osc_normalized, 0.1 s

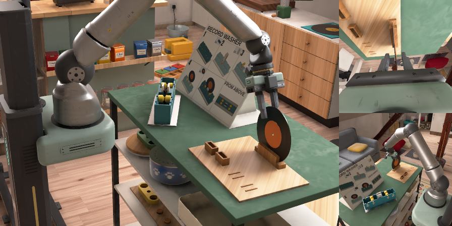R 568 -274 913, -2 -45 -89, 100 -5 0, 34. Base. Camera -353 -1351 1555, 42 80 -43, 89 -46 2

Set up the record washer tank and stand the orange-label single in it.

[0.000, 0.001, -0.002, 0.000, 0.000, 0.000, 1.00, 0.000, 0.000, 0.000]
